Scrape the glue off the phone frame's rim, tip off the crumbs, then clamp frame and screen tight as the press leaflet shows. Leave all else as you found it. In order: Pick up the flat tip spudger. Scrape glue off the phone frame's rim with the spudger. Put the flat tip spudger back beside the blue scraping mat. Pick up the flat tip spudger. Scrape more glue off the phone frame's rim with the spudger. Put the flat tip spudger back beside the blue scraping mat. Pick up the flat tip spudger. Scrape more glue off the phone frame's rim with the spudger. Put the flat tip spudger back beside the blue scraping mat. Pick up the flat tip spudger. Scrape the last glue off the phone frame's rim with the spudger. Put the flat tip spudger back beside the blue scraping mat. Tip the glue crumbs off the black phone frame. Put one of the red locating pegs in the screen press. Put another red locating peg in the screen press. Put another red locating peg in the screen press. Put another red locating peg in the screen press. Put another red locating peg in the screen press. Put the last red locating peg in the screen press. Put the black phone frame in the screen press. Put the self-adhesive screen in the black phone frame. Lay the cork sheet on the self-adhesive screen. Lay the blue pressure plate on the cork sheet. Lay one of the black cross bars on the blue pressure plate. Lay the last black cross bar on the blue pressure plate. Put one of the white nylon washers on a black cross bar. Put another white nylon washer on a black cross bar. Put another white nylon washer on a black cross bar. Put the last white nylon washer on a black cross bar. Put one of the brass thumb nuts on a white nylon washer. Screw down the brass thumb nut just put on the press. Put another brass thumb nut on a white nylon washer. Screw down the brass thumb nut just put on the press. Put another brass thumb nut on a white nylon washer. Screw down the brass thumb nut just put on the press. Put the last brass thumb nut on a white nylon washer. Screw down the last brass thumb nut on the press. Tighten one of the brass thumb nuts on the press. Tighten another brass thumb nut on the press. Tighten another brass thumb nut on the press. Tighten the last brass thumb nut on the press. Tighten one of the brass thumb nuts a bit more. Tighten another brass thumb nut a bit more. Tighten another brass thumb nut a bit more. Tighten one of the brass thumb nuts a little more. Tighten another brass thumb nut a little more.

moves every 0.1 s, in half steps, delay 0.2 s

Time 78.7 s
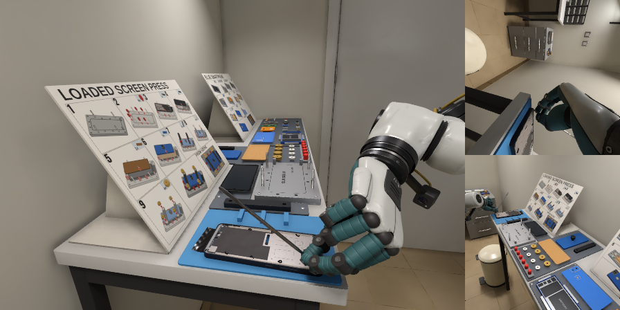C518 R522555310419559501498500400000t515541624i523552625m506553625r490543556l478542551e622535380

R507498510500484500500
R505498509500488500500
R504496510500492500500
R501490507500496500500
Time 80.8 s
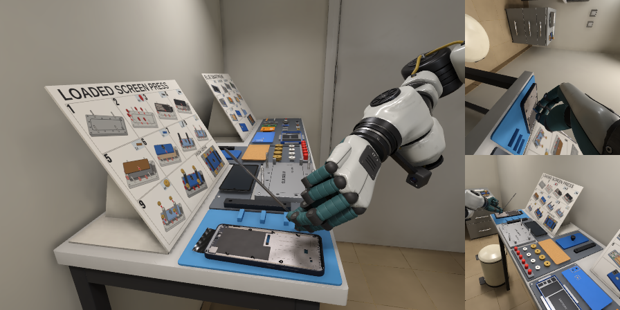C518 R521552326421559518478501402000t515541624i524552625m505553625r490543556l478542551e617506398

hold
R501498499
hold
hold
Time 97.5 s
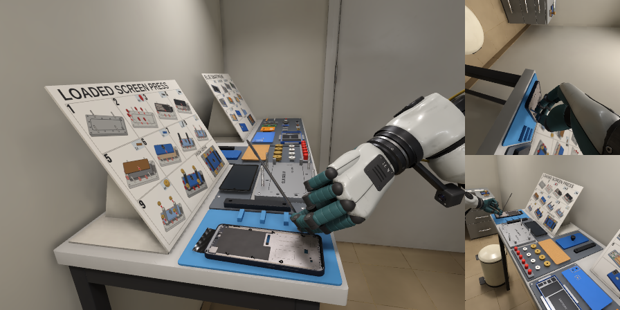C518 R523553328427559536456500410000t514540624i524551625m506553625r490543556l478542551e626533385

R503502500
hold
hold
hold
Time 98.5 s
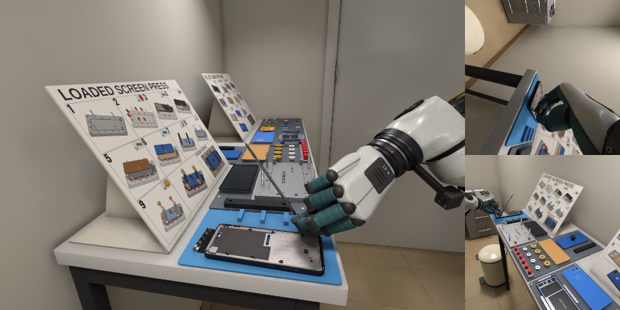C518 R523554328427559536456500410000t514541624i524551625m506553625r490543556l478542551e627533385

R511500498500512500500i497492497
R509498498501516501500
R507498496503518500500
R507500496501520499500
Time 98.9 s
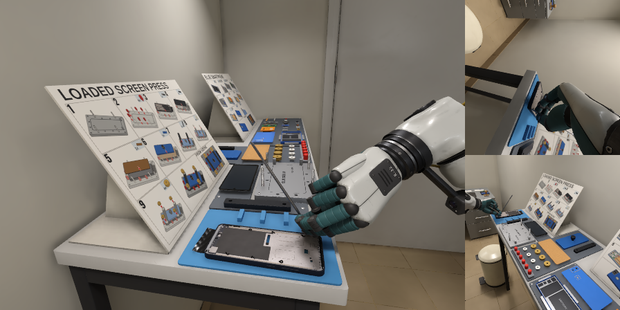C518 R525554328430559540450499414000t514541624i523552625m506553625r490543556l478542551e629538380

R507500496500520500500
R507500496500520500500
R506498495500520500500
R506498495500520500500
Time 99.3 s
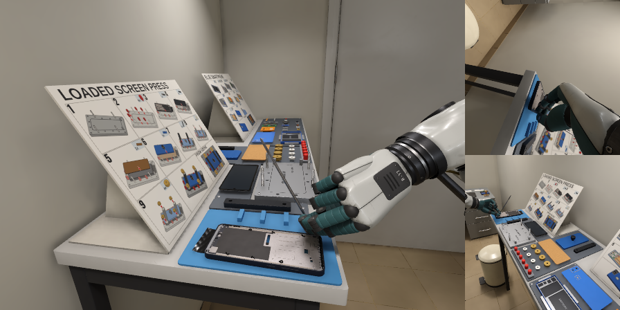C518 R527554327436559550438500421000t514541624i522552625m506553625r490543556l478542551e631547368

R506500495500520500500
R505500493500520500500
R503500492501520499500
R502498493501520499500
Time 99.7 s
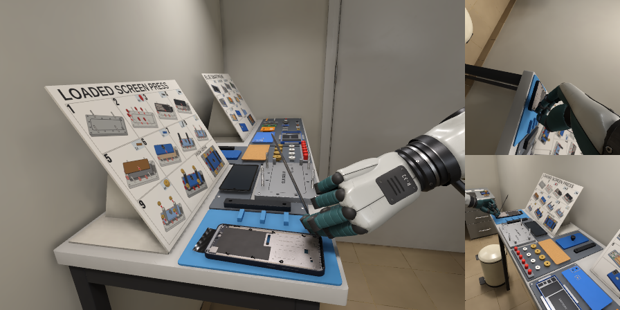C518 R527554327444559558428499431000t513541624i522552625m506553625r490543556l478542551e632553356

R502498493500520500500
R499500490500524500500
R496500484500528500500t504514495
R495498477500522500500
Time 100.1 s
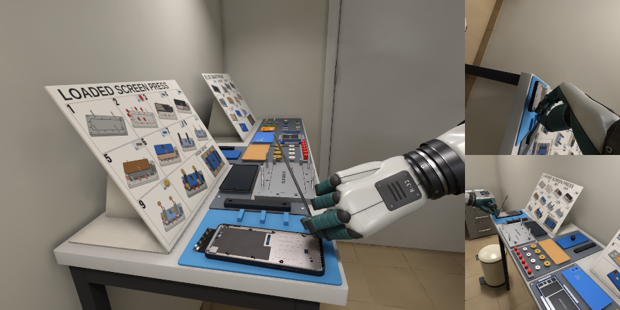C518 R528554326453559566419500442000t513541624i522551625m506553625r490543556l478542551e632556345

R497498473500512500500
R497498473500506500500
R495498474500506500500
R495498474500506500500
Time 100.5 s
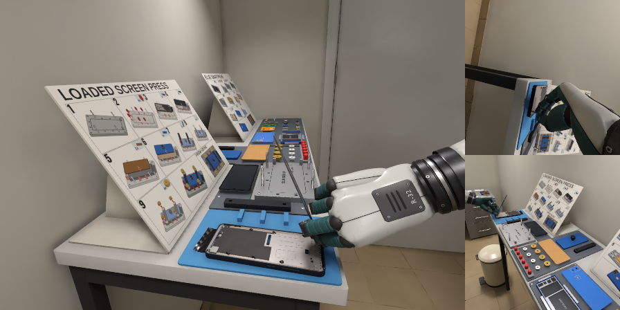C518 R527554323463559572411500454000t513541624i522551625m506553625r490543556l478542551e629557332

R495498474500504500500
R495498474500504500500
R495498474500504500500
R497498479
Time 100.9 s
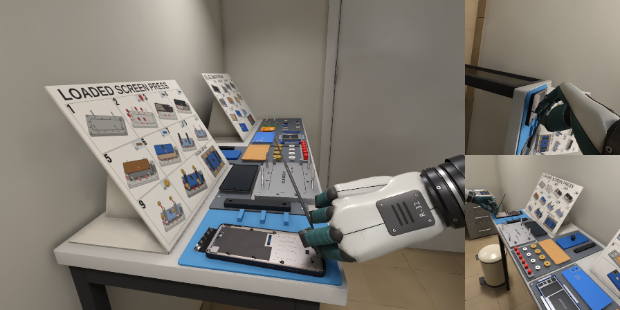C518 R526554318466559573409500458000t513541624i522551625m506553625r490543556l478542551e628556324

R499498484t505514495i499493497m500493496
R499498487
R499498487
R499500487
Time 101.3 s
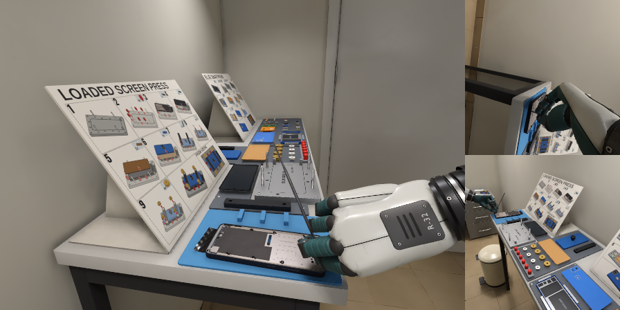C518 R524554314467558574409500460000t513541624i522551625m506553625r490543556l478542551e627555319

R500500489
R500498492
R499498493
R499492499
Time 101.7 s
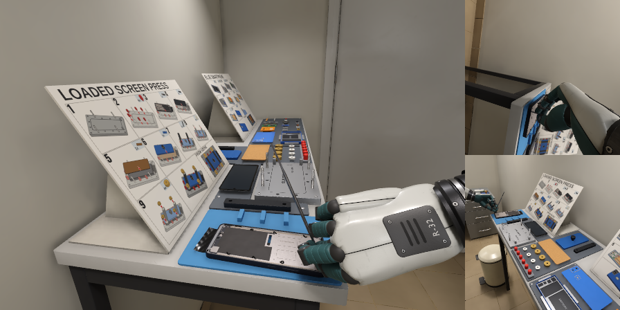C518 R524554311467558574409500460000t513541624i522550625m507553624r490543556l478542551e626554317

R497484503t506514495
R498484504
hold
hold
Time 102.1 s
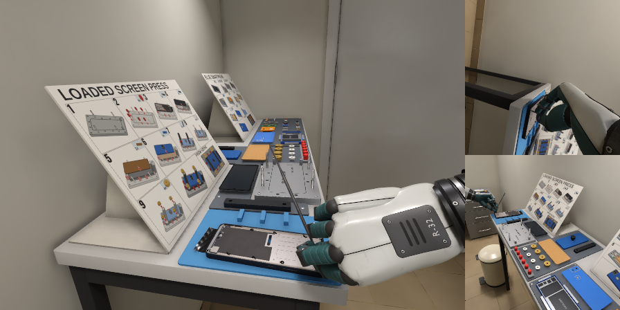C518 R523553311467559574409501459000t514540624i523551625m507553624r490543556l478542551e625554316

hold
hold
hold
R503496500
R504496502
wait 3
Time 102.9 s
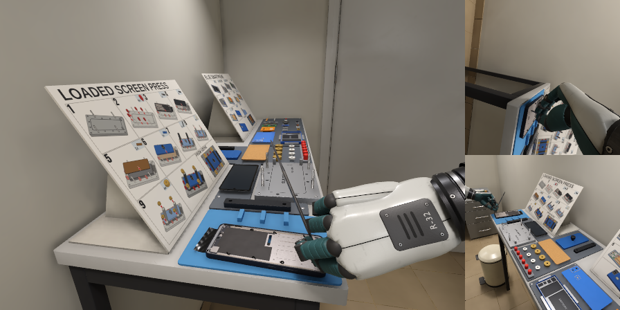C518 R523553312467559574409500459000t514540624i523551625m507553624r490543556l478542551e625554317

R481486503501502501500
R456480508
R433482516501504501500
R420490522501504501500
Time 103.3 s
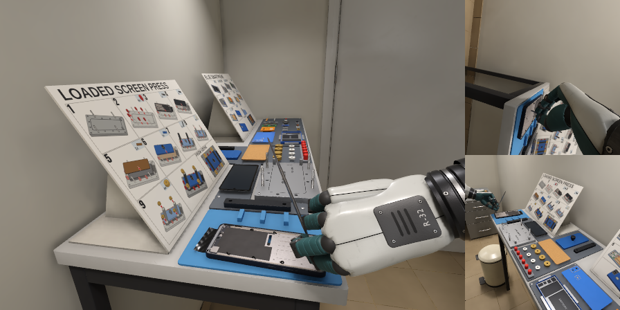C518 R520551312468558575408500460000t514540624i523551625m507553624r490543556l478542551e624554317

R414492530500506500500
R418494538500508500500
R426492544499510501500
R437494544499508501500
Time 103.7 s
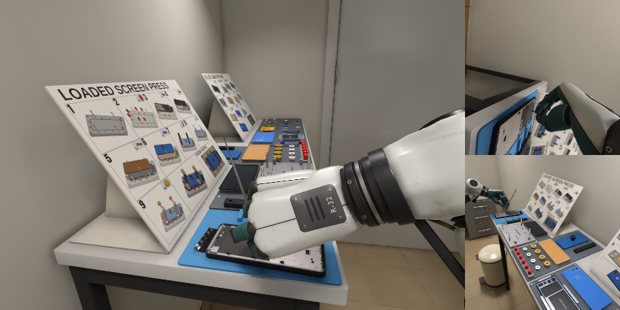C518 R503550318471558576407501464000t514540624i523551625m507553624r490543556l478542551e610547318

R453502532499506501500
R470510517
R484510506
R494502503
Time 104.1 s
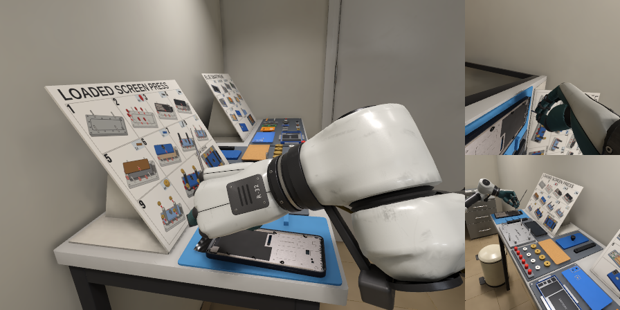C518 R491551326475558577405500469000t514540624i523551625m507553624r490543556l478542551e599538320

hold
R503496500t504514494i499494497
hold
hold
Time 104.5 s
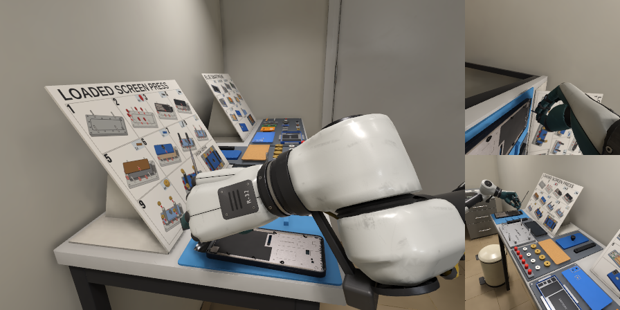C518 R489552326475558577405500469000t514540624i523551625m507553624r490543556l478542551e598537320

hold
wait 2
R503500497499506499500
R502504496499512499500
R497502494500514500500
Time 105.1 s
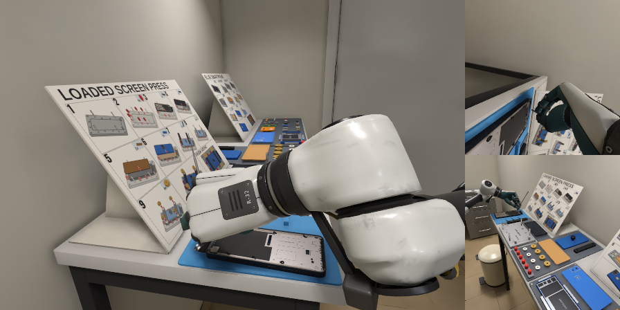C518 R489552326475558577405500469000t515541623i523551625m507553624r490543556l478542551e598537320

R495498494500510500500
R494496497
R496498498499502501500
R497500500
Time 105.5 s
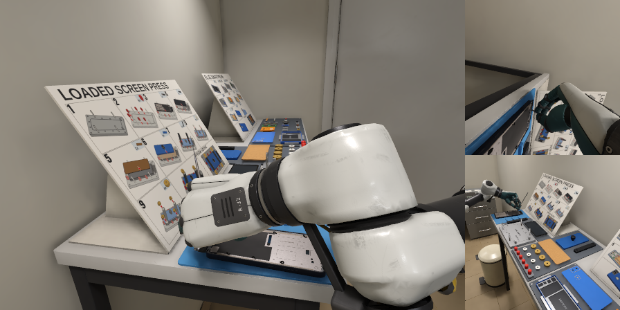C518 R488554325482559579403501477000t515541623i523551625m507553624r490543556l478542551e595534317

R499500499
R499500496
R499500496
R500500497
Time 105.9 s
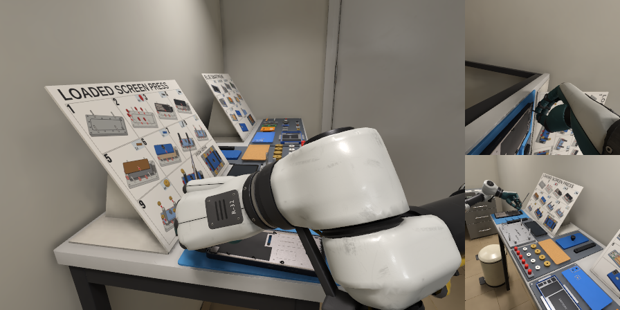C518 R487554325482559579402500478000t515541623i523551625m507553624r490543556l478542551e594533316

hold
hold
hold
hold
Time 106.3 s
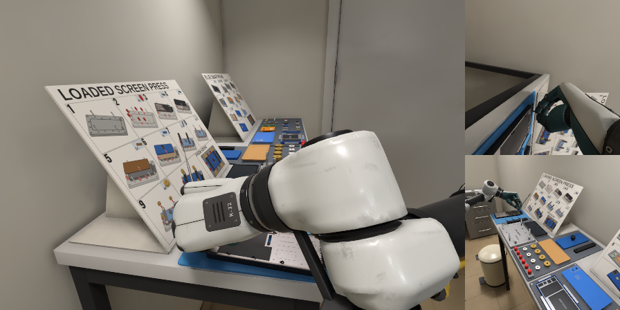C518 R487555325482559579402500478000t514541623i523551625m507553624r490543556l478542551e594532315

hold
R503498497500496500500
R503498494500494500500
R502498493500494500500
R502500493500492500500
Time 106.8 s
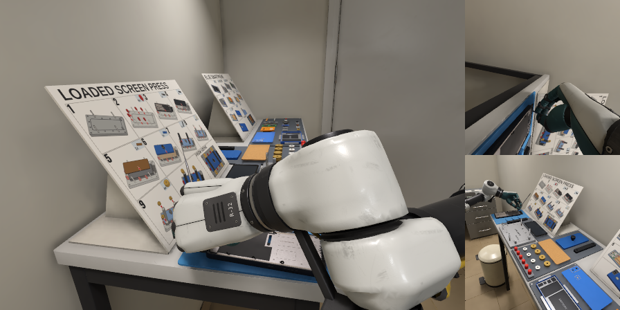C518 R487555325481559578403500476000t514541623i523551625m507553624r490543556l478542551e594532315

R502498493500490500500
R502498493500488500500
R502498493500488500500
R503498494500488500500t505513495i499495498m499492496
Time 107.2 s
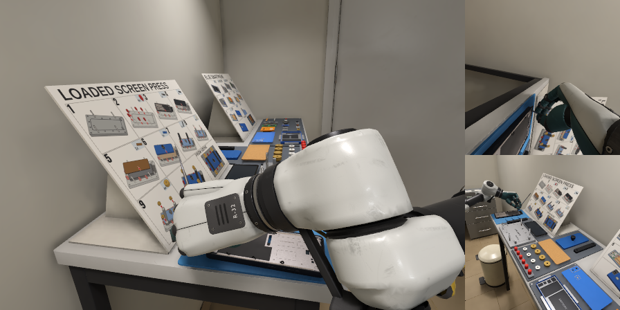C518 R486555323476559577404500471000t514541623i523551624m507553624r490543556l478542551e595534316

R503498494500488500500
R503498494501486501500
R505498493500484500500
R506498495500484500500
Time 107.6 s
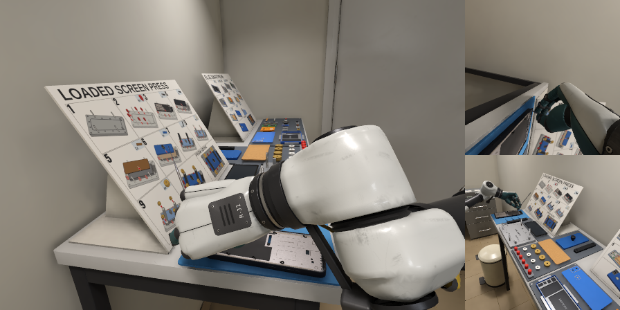C518 R486555322470559575407500462000t514540623i523551624m507553624r490543556l478542551e597536318

R506498495500484500500
R506500495500484500500
R506500495500484500500
R507500496500482500500
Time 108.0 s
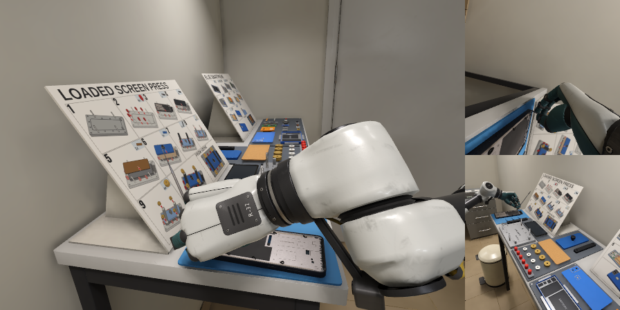C518 R486554321461559571412500452000t514540623i523551624m507553624r490543556l478542551e599538321

R512498495499478501500
R514498495497476500500
R514492501499482499500
R511486506
